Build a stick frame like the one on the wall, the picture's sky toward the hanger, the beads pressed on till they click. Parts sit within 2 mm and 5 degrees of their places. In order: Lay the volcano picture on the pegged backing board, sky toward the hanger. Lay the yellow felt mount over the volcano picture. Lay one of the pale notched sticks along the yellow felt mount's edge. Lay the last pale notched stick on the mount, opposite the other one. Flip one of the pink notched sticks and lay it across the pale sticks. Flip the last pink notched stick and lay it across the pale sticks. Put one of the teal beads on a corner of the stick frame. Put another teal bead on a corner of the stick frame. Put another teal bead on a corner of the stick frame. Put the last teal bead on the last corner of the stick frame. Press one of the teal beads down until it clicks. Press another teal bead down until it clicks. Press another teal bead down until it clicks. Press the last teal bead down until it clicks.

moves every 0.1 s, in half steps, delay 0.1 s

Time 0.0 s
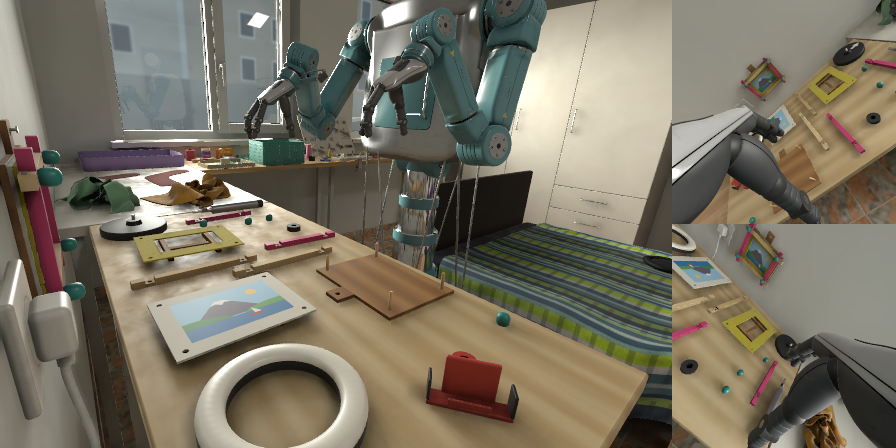C517 R459514485500600500424500435096t515488623i521606624m504606625e484508560 L525507434500600500576500565096t515512623i521394624m504394625e587515459

hold
B501503498
B504512492
B507524485
B511535477
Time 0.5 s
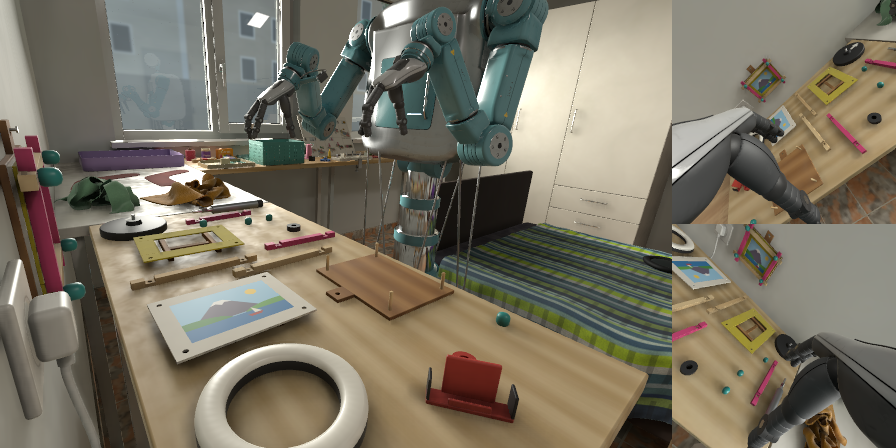C517 R459514484500600500423500436096t515488623i521606624m504606625e487508557 L524507431500600500577500563096t515512623i521394624m504394625e587515454

B515544471
B518552466
B519557462
B520560459
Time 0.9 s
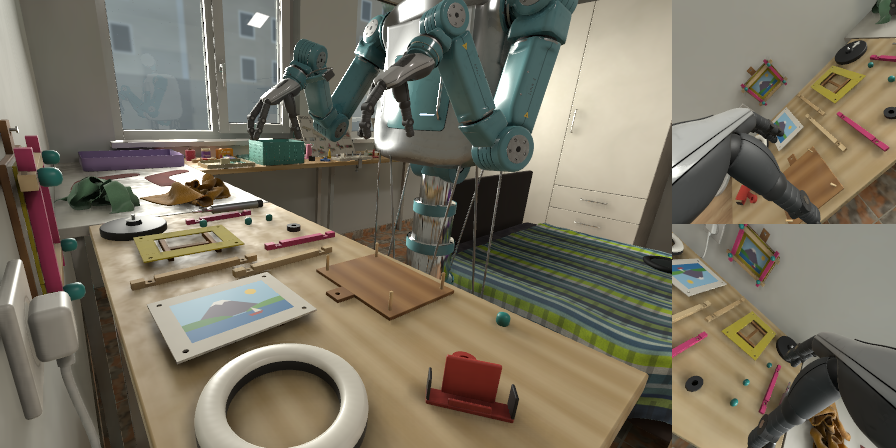C517 R463514475500600500418500443096t515488623i521606624m504606625e495508548 L524507417500600500582500557096t515512623i521394624m504394625e588515438

B521561459
B520560460
B519556463
B517550467
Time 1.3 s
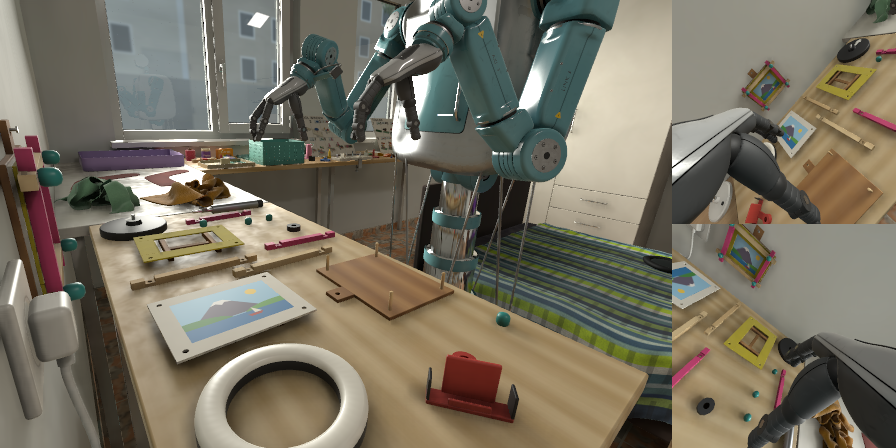C517 R468514460500600500411500455096t515488623i521606624m504606625e511508527 L520507394500600500589500545096t515512623i521394624m504394625e586515404

B514541472
B510532479
B506521486
B503509493
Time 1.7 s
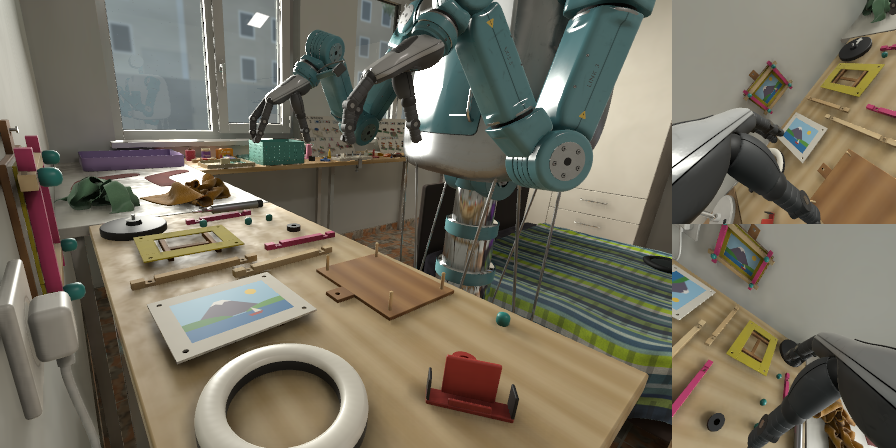C517 R470514452500600500408500461096t515488623i521606624m504606625e517508516 L517507383500600500592500539096t515512623i521394624m504394625e584515389

hold
hold
hold
hold
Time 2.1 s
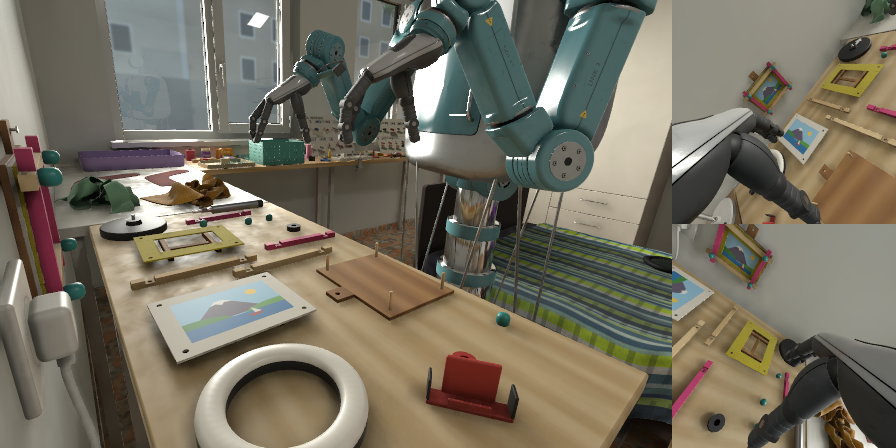C517 R470514453500600500408500461096t515488623i521606624m504606625e517508516 L516507384500600500592500538096t515512623i521394624m504394625e583515388

hold
hold
hold
Li499500500m500504500
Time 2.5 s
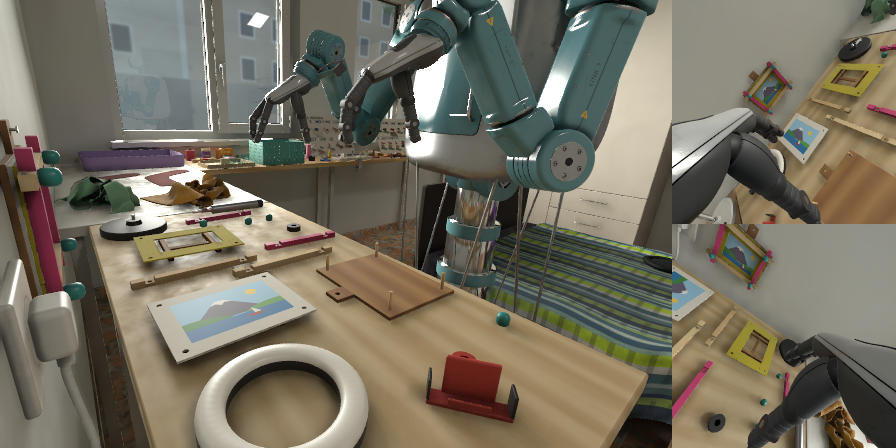C517 R470514453500600500408500461096t515488623i521606624m504606625e517508516 L517507384500600500592500538096t515512623i521394624m504394625e583515388

Li498500500m500524497
Li496500500m501550480
Li495500500m502554456
Lm501533457
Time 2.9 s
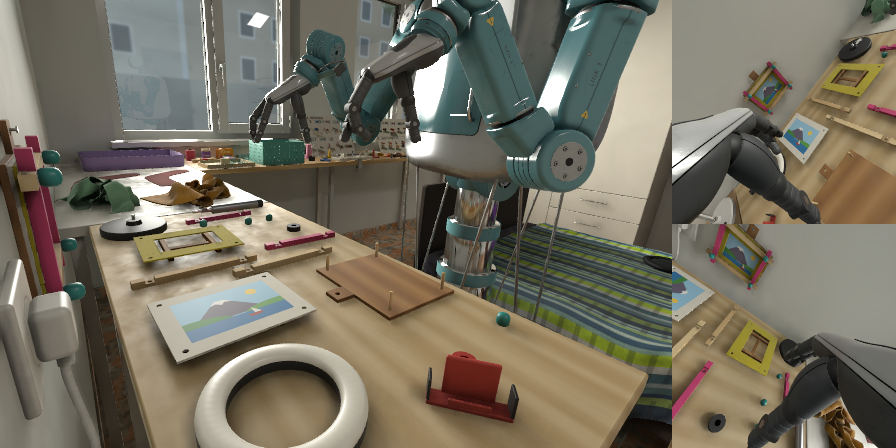C517 R470514453500600500408500461096t515488623i521606624m504606625e517508516 L517507384500600500592500538078t515512623i517394624m505445604e583515388

Lm501512474
hold
Lm500501495
hold
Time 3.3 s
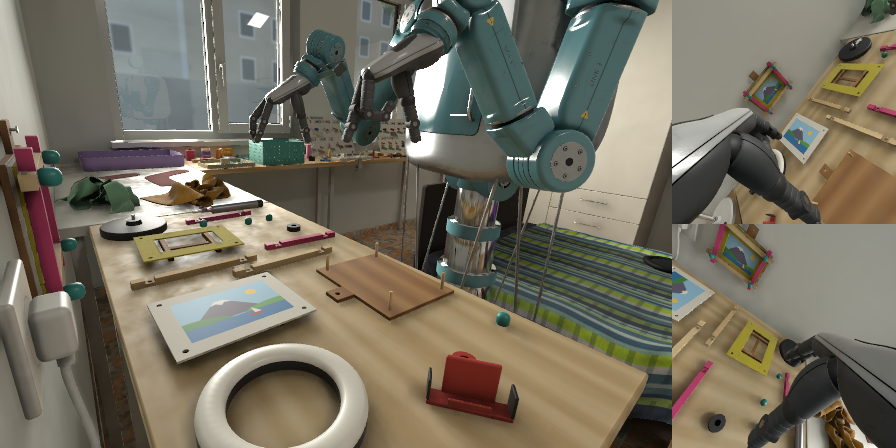C517 R470514453500600500408500461096t515488623i521606624m504606625e517508516 L517507384500600500592500538071t515512623i515396624m506456577e583515388

Ri499500500m500496500
Ri497500500m500476497
Ri496500500m501450480
Ri495500500m502446456
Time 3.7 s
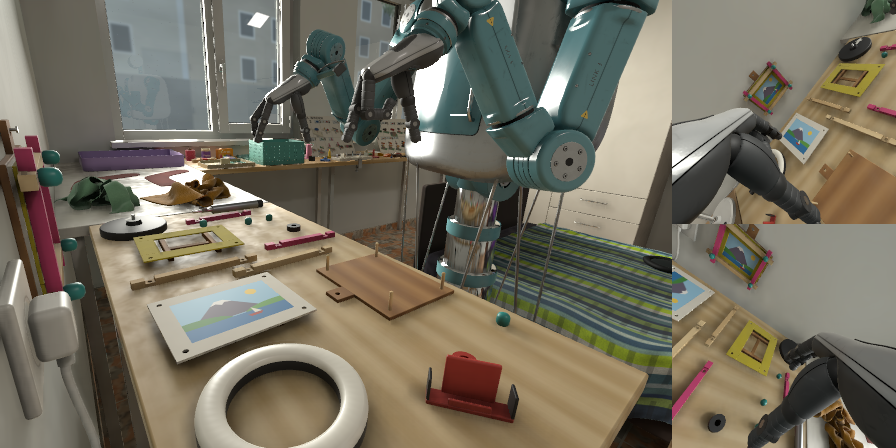C517 R470514453500600500408500461089t515488623i518605624m504578620e517508516 L517507384500600500592500538071t515512623i515396624m506456575e583515388

Rm502467457
Rm501488474
hold
Rm500499495
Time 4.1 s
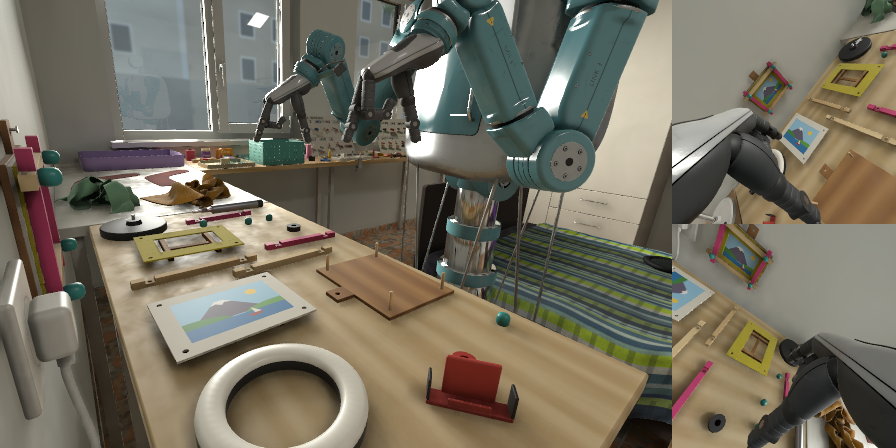C517 R470514453500600500408500461072t515488623i515605624m506544578e517508516 L517507384500600500592500538071t515512623i515396624m506456575e583515388

hold
R500500500500498500500t500503501i500491502 L498502499500502500500t500497501i500504501
R498502504500488500500t500509502i500486502 L489506492500512500500t500492501i500510501e505496473
R496504507500476500500t500511501i500484501 L475514482500524500500t500489501i500512500e508492443
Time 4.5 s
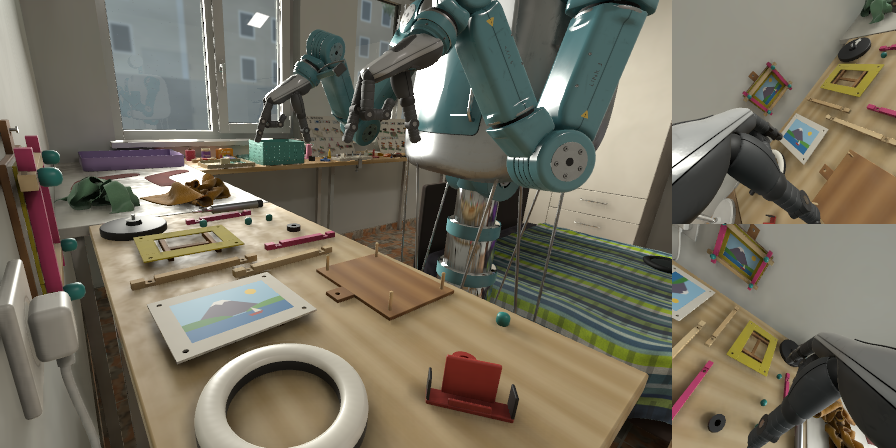C517 R470514453500600500409500458064t515491624i515597626m506544575e517508517 L516508383500600500594500535065t515509624i515402626m506456575e584515386

R493506512500460500500t500512500i500488500 L460524472500540500500t500488500e510484417
R492506514500450500500t500510500i500489500 L452530467500550500500t500488500i500508499e506482424
R492506514500450500500t500511500i500489500 L452528467502550501500t500488500i500512500
R493504512500458500500t500512500i500496500 L458524473502544501500t500487500i500512500
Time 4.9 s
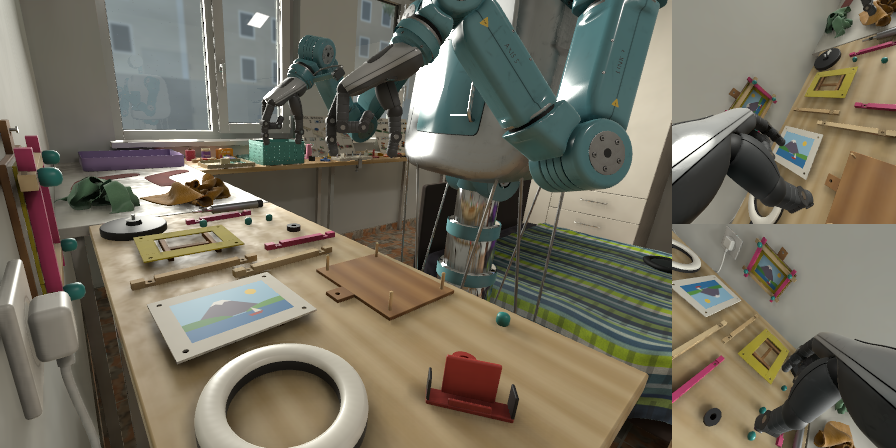C517 R468516456500600500427500432042t515506625i515581626m506544575e515505526 L507513377500600500600500504043t515493624i515416625m506456575e584512372

R495502509500470500500t500510500i500495500 L470518480502532501500t500489500i500505500
R497502505500480500500t500502500i500494500 L481512485499520502500t500496500i500504500
R498502504498490499500t501517498i502477496m500500497 Lt500498500
Rt500502500i500500499m500499500 L498502499t500501500i500501500
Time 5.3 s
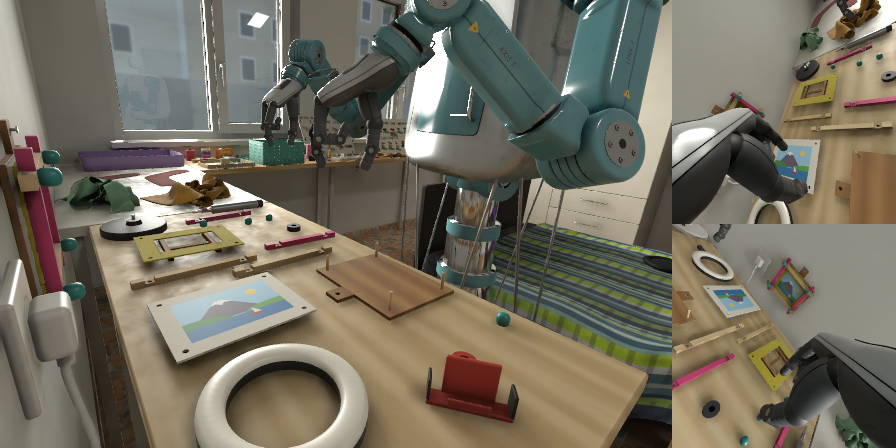C517 R467516457500600500439500421026t515516625i516570625m506544574e514503530 L502516374500600500599500487030t515485624i516423625m506456574e583510368

R500500500500500500500t500504500i500501500 Lt500491499i500510499m501500498
Rt499496500i499511501m500500501 Lt500498500i499500500m501500500
Ri499505501 Lt500492499i500507499m500500499
Lt500503500i500496500m500500501
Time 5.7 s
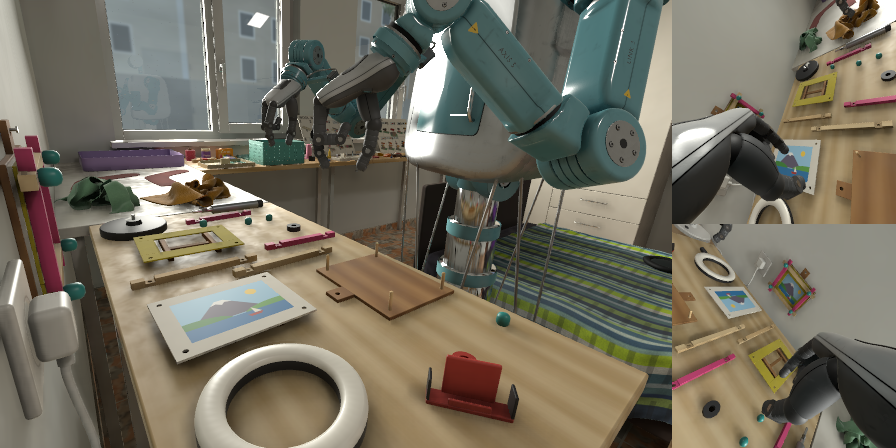C517 R467516457500600500439500421026t515518624i515575625m506543574e514503530 L502516374500600500599500488023t515480624i515427625m506456574e583510368

Rt500499500 L499500502
Li500495501
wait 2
R500502500 L500502500
R500512500e497506505 L500512500e504504488
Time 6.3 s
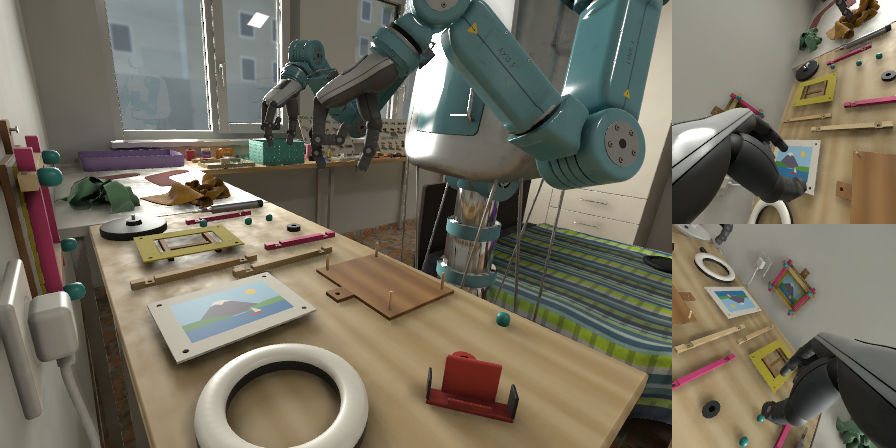C517 R467516457500600500439500421028t515517624i515576626m506544574e514503530 L502516374500600500599500488028t515483624i515423626m506456574e583510368

R500526500e493516510 L500526500501502498500e505516478
R500540500501500498500e489528512 L500540500e504530475
R498552499e491536513 L500552500e508536477
R498554499e493540512 L500554500e510538478
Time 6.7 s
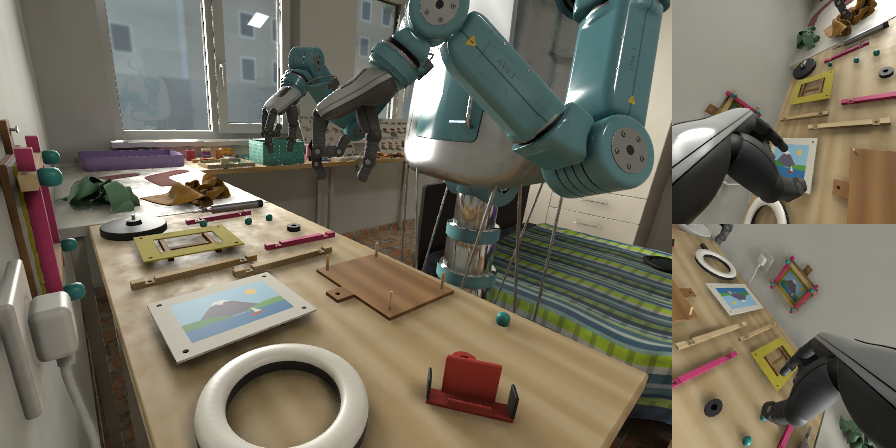C517 R467523457501600500439501421028t515517624i515576626m506544574e513508532 L502523374501600500599499487028t515483624i515423626m506456574e585515364

R500546500e493540510 L500546500e505538482
R502540501e492538507 L500540500e500538484
R500542500e492538507 L500542500e500538484
R500542500e490538506 L500540500e500538484
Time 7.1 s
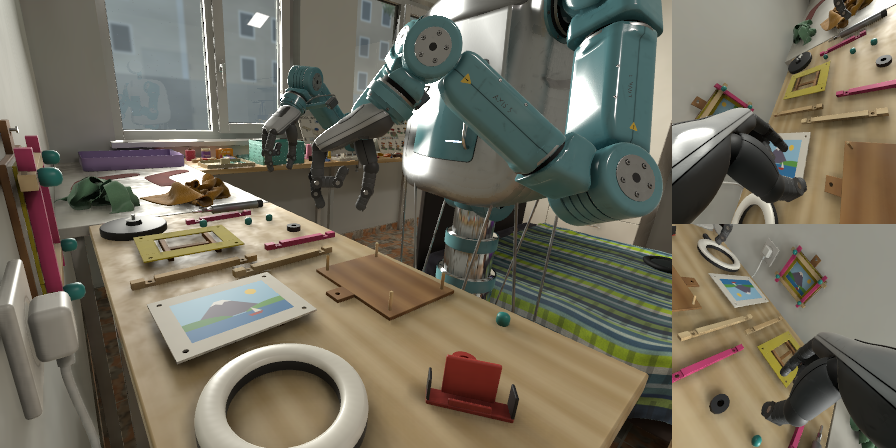C517 R467532457501600500439501421028t515517624i515576626m506544574e512514534 L502532374500600500599500487028t515483624i515423626m506456574e586521361

R500542500e489538508 L500542500e500538484
R500542500e489538508 L500542500e500538482
R500538500e486536509 L500538500e498536478
R500526500e483534507 L500528500e494532474
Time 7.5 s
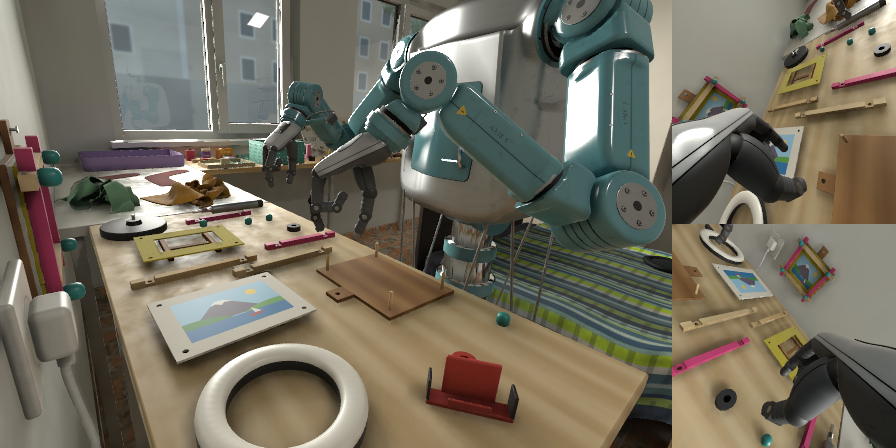C517 R467542457501600500439501421028t515517624i515576626m506544574e509524536 L502542374500600500599500487028t515483624i515423626m506456574e586531356

R500512500e486518506 Le496516478
Re493502505
R502498501499500502500
hold
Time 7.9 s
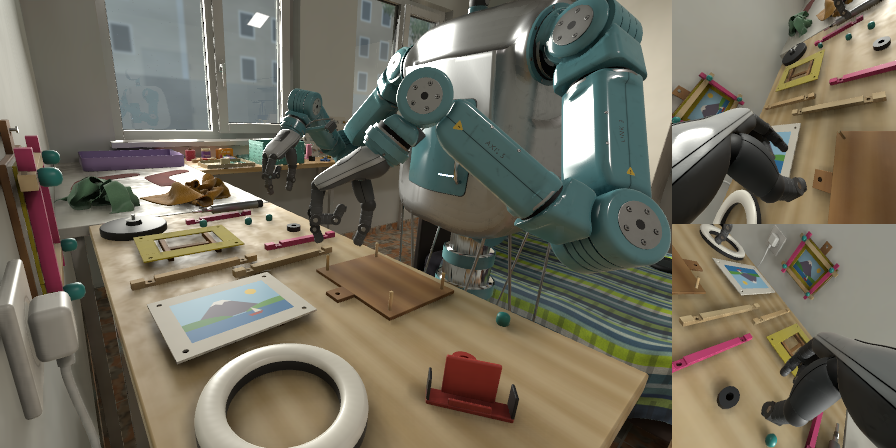C517 R467544457500600500439500421028t515517624i515576626m506544574e507526537 L502544374500600500599500487028t515483624i515423626m506456574e585533353

hold
R499504481498504495500 L487504486500498500500
R498508461496508491500 L472506472502498501500
R498510431494514486500 L450512449
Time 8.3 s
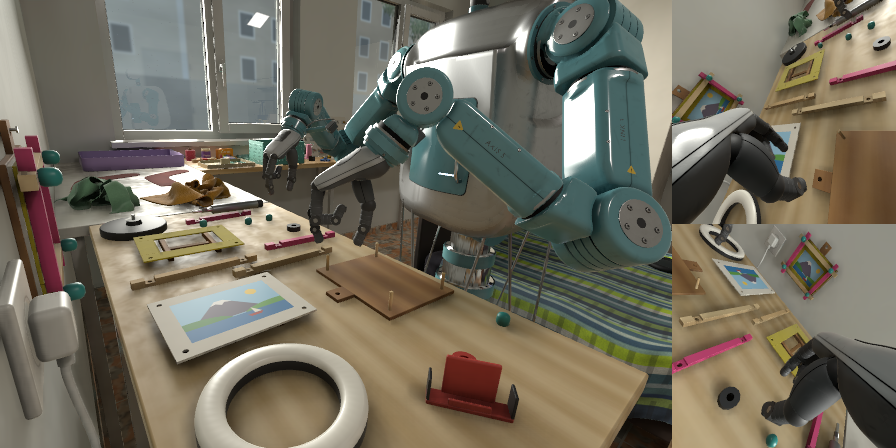C517 R468544455502600499438500422028t515517624i515576626m506544574e506528533 L500544372500600500599500488028t515483624i515423626m506456574e583532353

R498514410493520483500 L434516433503500499500
R498516393494522481500 L422516420504498500500
R498516385498524483500 L416518415
R500516382500524487500 L415518414504498502500
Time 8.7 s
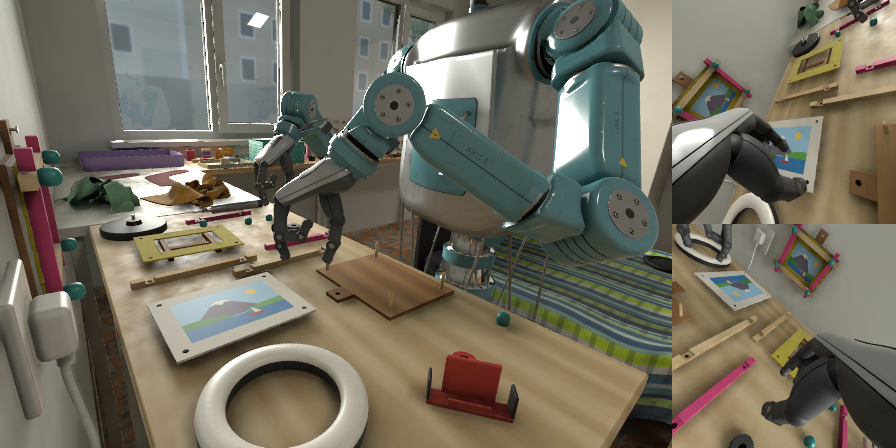C517 R468547435515599494428506431028t515517624i515576626m506544574e503531511 L486548358501600503599500488028t515483624i515423626m506456574e573527350

R500516380504524493500e476482396 L416518415
R502516381504524500500e466464407 L420518416502498501500
R501516383506524506500e481462404 L423520423502498501500
R501514387503524511500 L436518437502500501500
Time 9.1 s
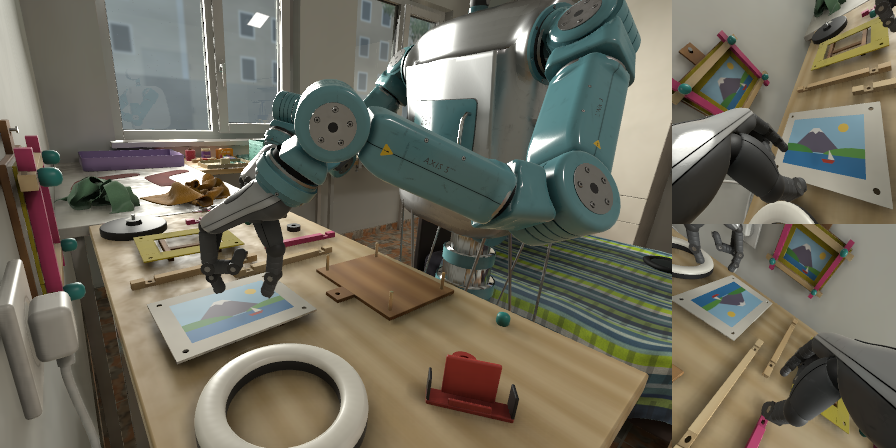C517 R468551410518598494417512445028t515517624i515576626m506544574e498526489 L469551340501600506599500489028t515483624i515423626m506456574e558518349

R505514394501520514500e511470406 L450518449502500501500
R504516412500516518500e501464430 L468520467
R503516431499512515500e493464449 L481520481
R502518458499508511500e495476470 L492512494
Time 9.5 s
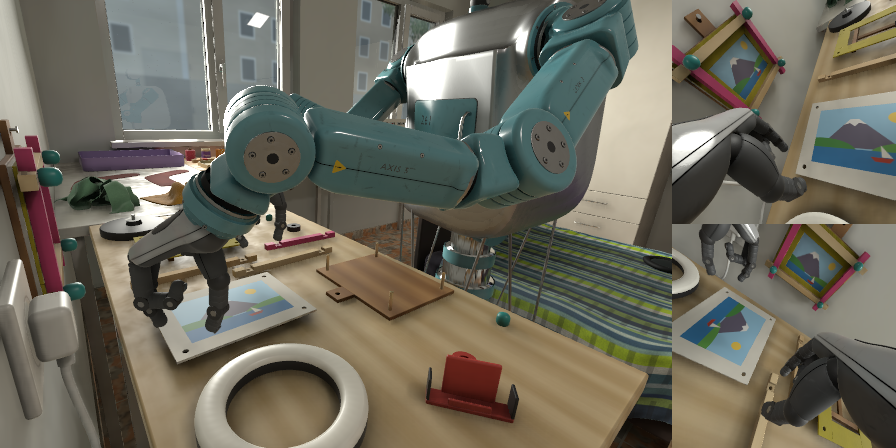C517 R468554389507600495410504457028t515517624i515576626m506544574e499518473 L460555331501600507599500489028t515483624i515423626m506456574e548511350

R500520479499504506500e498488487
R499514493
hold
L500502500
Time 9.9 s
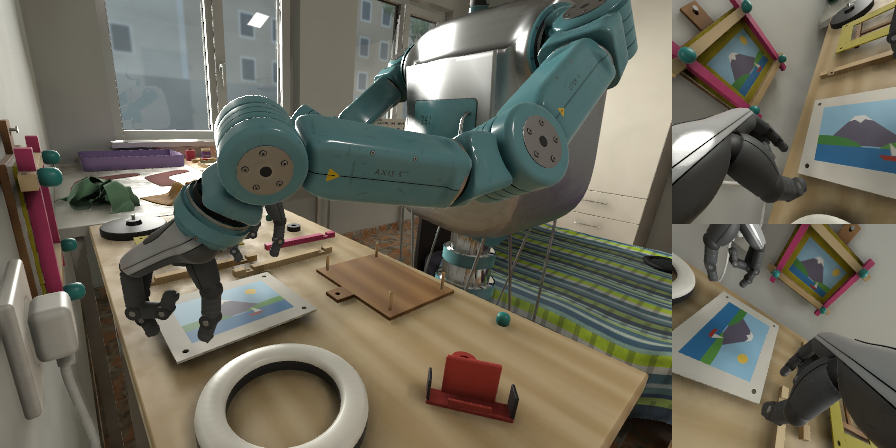C517 R468557385503600494409500460028t515517624i515576626m506544574e499517471 L459556331501600507599500489028t515483624i515423626m506456574e548511350

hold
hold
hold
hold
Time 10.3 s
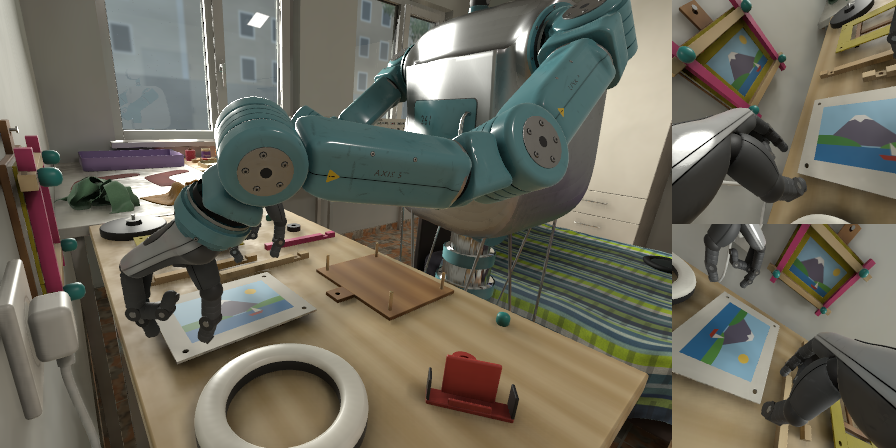C517 R468557385503600494409500460028t515517624i515576626m506544574e499517471 L459557331500600507599500489028t515483624i515423626m506456574e548511350

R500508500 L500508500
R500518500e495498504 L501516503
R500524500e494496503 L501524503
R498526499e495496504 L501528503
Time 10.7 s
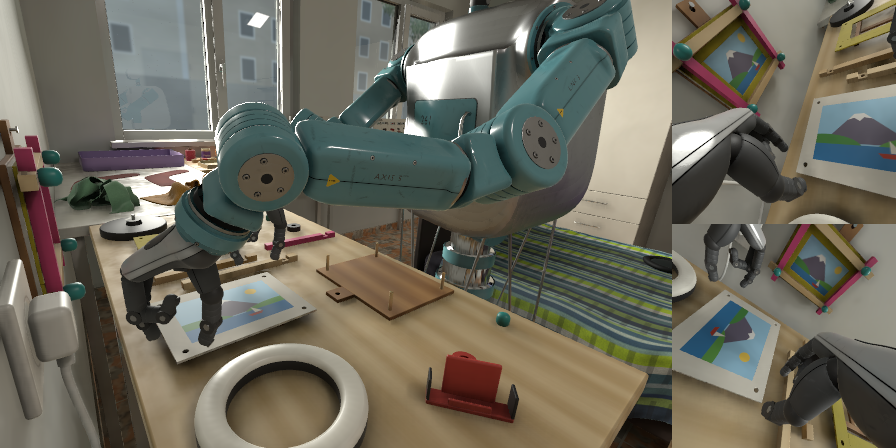C517 R468559385503600494409500459028t515517624i515576626m506544574e498516471 L459559331501600507599500489028t515483624i515423626m506456574e548511351

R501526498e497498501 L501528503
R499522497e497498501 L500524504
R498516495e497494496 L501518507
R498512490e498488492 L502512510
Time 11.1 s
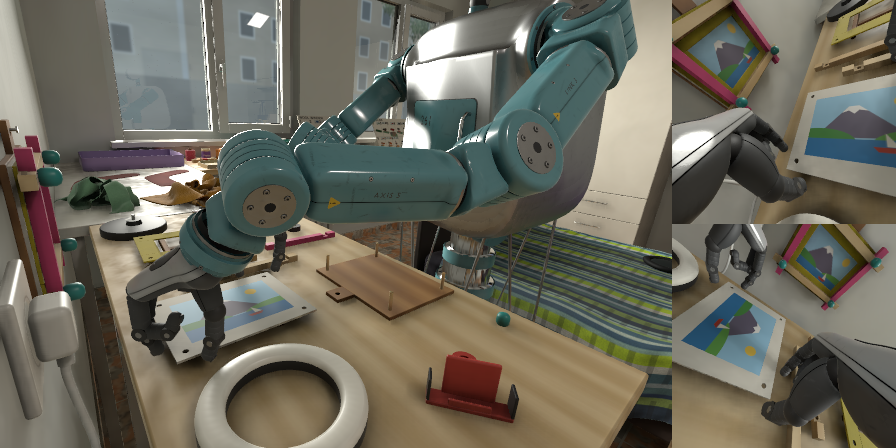C517 R468564385503600494409500460028t515517624i515576626m506544574e498516471 L459564332500600507599500489028t515483624i515423626m506456574e548513352

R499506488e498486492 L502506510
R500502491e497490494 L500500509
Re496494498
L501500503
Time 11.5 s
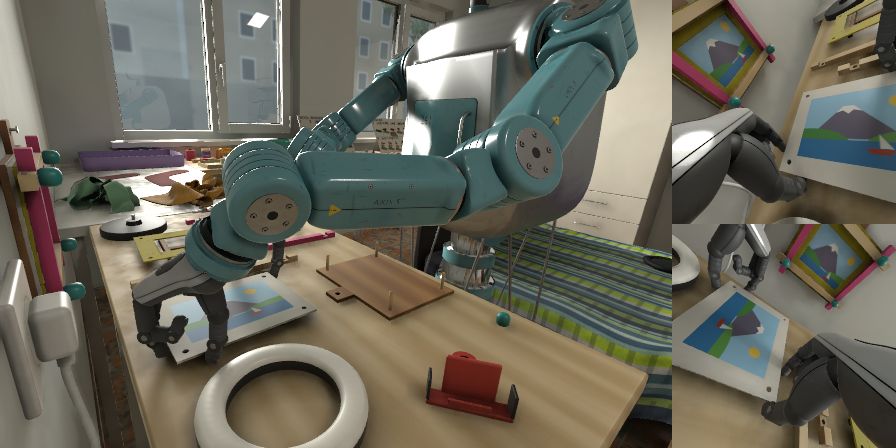C517 R468565383503600494409500460028t515517624i515576626m506544574e497514469 L459565334500600507599500489028t515483624i515423626m506456574e548514352

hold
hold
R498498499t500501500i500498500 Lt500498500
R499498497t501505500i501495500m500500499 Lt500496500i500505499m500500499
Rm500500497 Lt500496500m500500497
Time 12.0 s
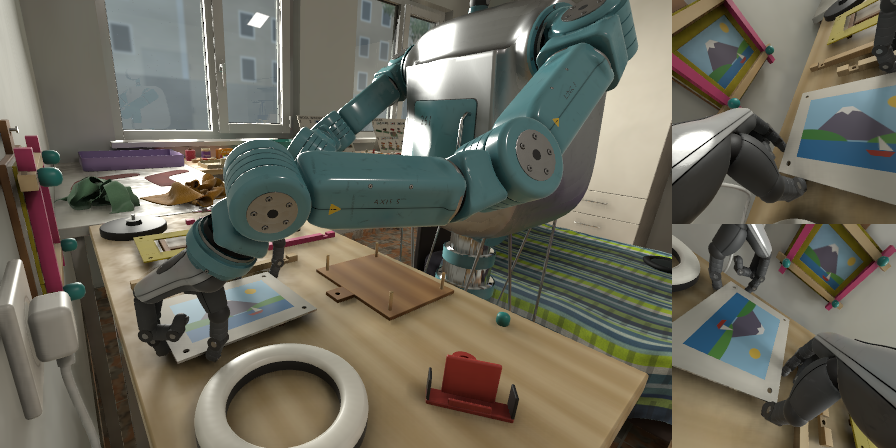C517 R468565383503600494409500460028t515517624i515575626m506544574e497513469 L459565334500600507599500489028t515482624i515423626m506456574e549514352

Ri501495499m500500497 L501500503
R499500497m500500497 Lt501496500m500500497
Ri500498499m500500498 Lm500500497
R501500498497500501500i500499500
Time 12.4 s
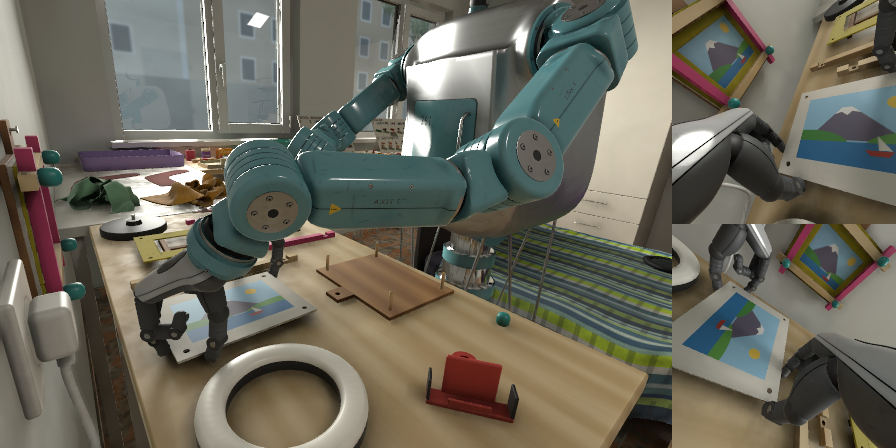C517 R468565382503600494409501460026t515517625i515572625m506544570e497513469 L459565334500600507599500489026t514481624i515425625m506456571e549514352

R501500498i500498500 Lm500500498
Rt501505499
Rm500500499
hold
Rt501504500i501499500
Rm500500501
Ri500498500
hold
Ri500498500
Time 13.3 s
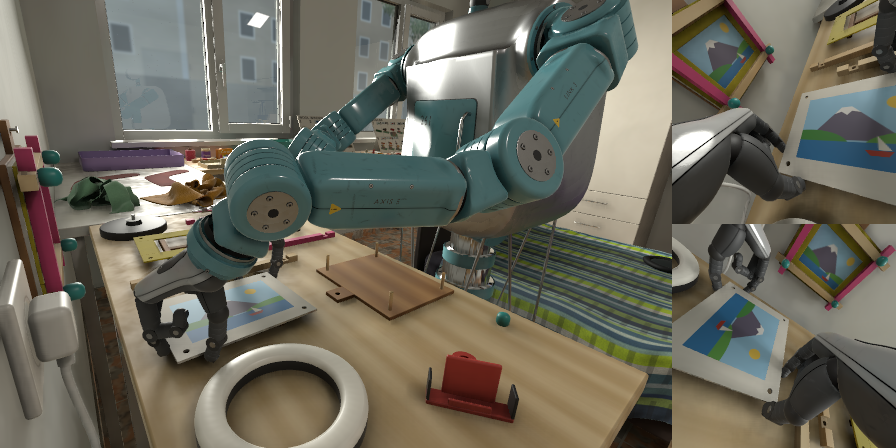C517 R468565382503600493408500460026t514517625i515573626m506544570e497513469 L460565334501600507599500489026t514481624i514425625m507456568e549514352

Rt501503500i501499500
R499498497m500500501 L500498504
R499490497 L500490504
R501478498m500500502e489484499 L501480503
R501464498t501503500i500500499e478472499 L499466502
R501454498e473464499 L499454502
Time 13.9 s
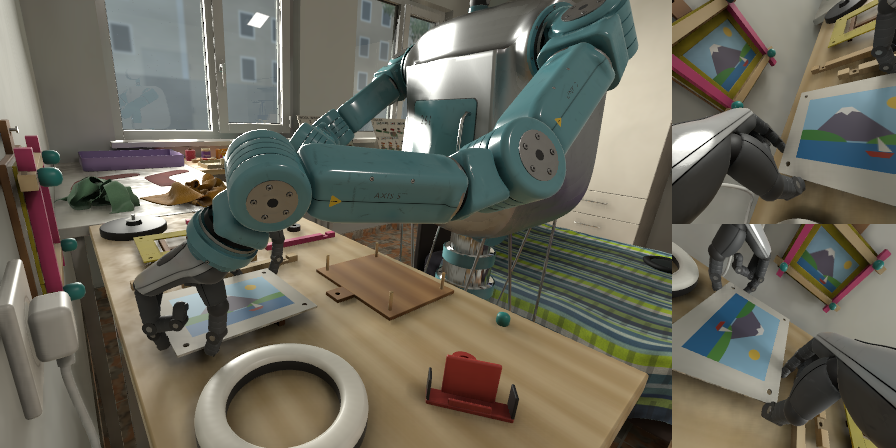C517 R468561382503600493408500460027t514517625i515573625m506543571e495511469 L460561334500600507599500489026t514481624i514425625m507456568e549514352

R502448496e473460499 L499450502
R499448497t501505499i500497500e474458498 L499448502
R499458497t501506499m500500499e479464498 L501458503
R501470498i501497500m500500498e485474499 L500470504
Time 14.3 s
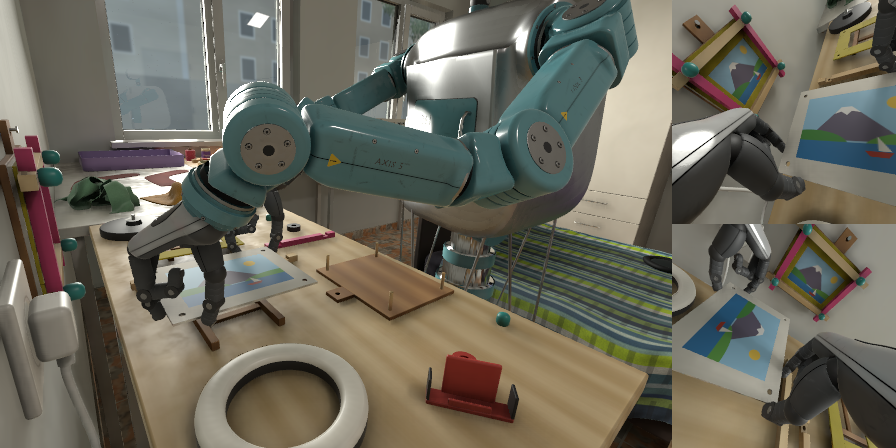C517 R468552382502600493408499460026t514517625i515573625m506543572e491505469 L460552334500600506599500489026t514481624i514425625m507456568e550512350

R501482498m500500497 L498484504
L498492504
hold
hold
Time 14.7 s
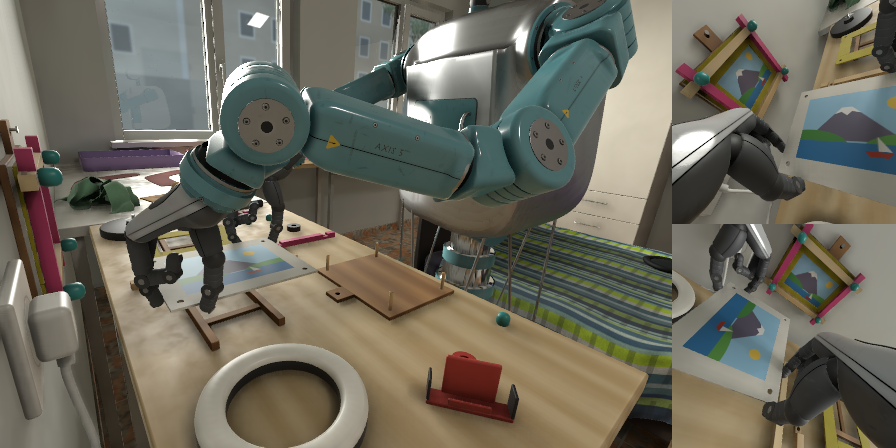C517 R468550382503600493408500460026t514517624i515573625m506543569e489501470 L459549334500600506599500489026t514481624i514425625m507456568e549511349

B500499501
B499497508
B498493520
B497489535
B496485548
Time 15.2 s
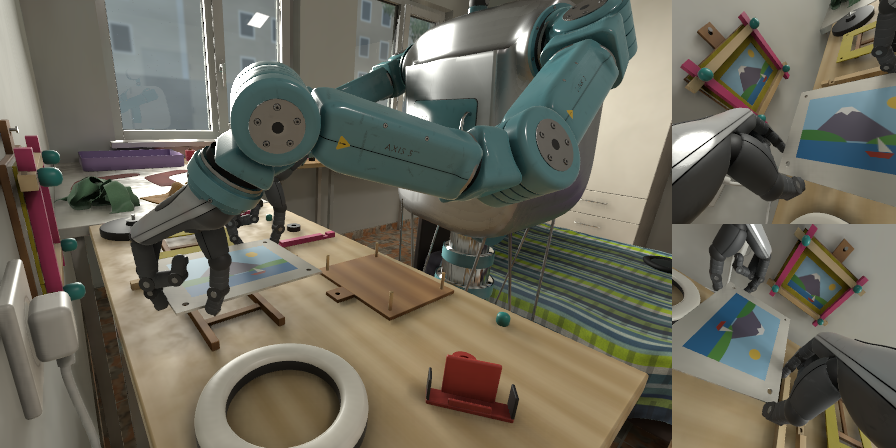C517 R471550379503600493410500456026t514517624i515573625m506543569e488501467 L464549331500600507600500494026t514481624i514425625m507456568e555511350

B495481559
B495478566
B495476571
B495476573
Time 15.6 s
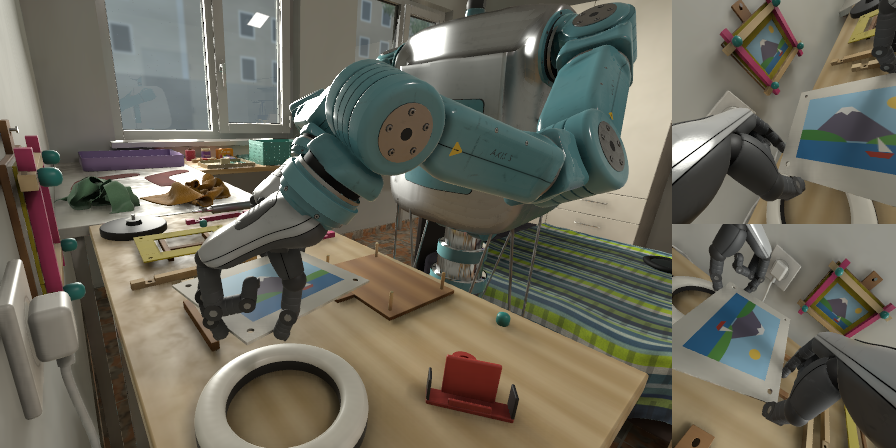C517 R486550368504600494420500441026t514517624i515573625m506543569e486501456 L488549319499600506599500512026t514481624i514425625m507456568e575511355

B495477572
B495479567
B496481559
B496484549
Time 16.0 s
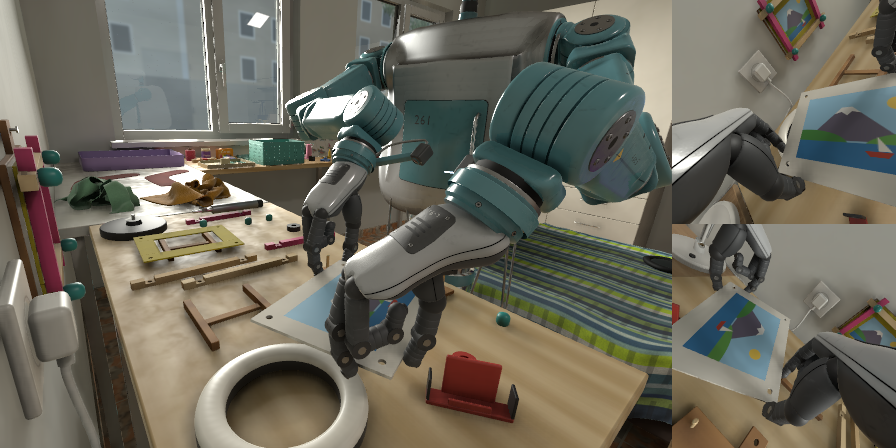C517 R505550358505600495434500425026t514517624i515573625m506543569e487501445 L517549311497600506595500533026t514481624i514425625m507456568e594511364

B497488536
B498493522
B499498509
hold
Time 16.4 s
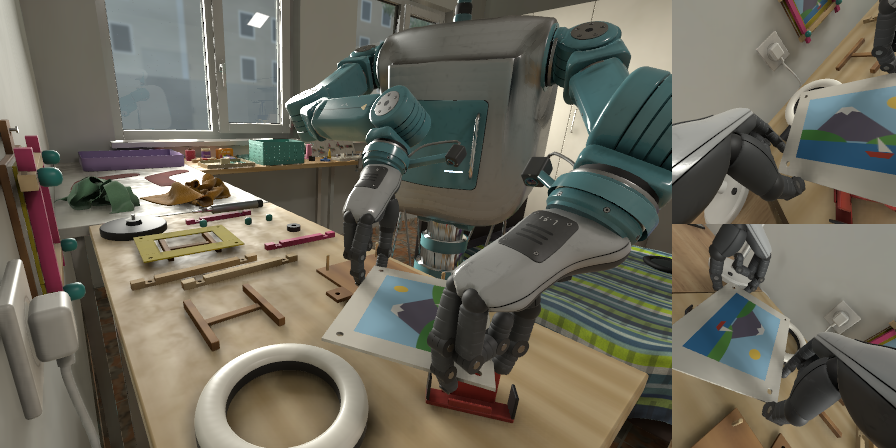C517 R514549356506600496441500419026t514517624i515573625m506543569e487501441 L531549310497600506591500542026t514481624i514425625m507456568e601511368

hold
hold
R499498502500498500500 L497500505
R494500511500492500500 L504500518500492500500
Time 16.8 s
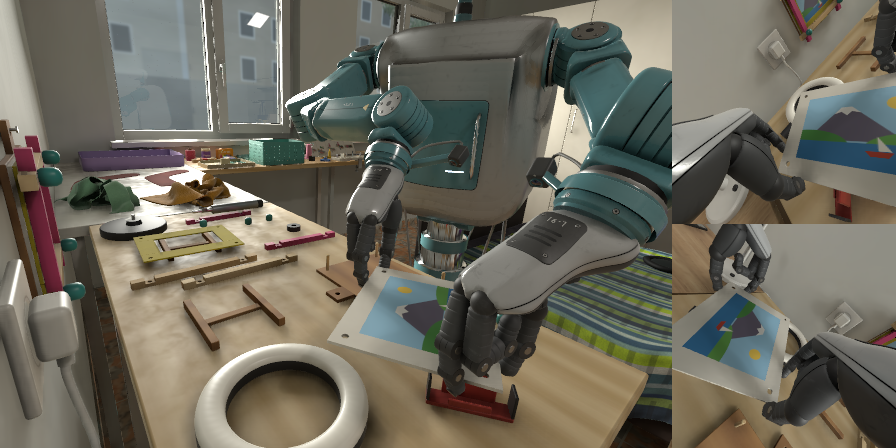C517 R514550355506600496441500419026t514517624i515573625m506543569e487501441 L531549309497600506591500541026t514481624i514425625m507456568e601511368

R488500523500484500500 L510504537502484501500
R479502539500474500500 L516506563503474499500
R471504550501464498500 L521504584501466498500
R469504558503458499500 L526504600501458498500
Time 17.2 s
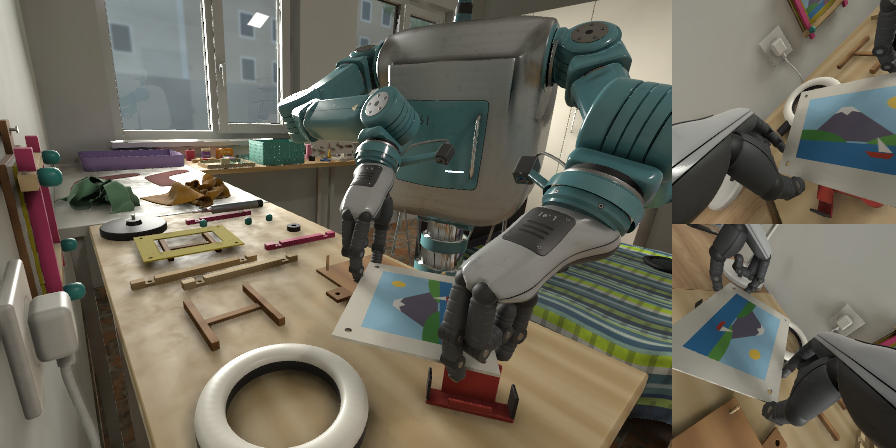C517 R510550361506600497453500412026t514518624i515573625m506543569e477503449 L534550318497600506584499554026t514481624i514425625m507456568e610521375

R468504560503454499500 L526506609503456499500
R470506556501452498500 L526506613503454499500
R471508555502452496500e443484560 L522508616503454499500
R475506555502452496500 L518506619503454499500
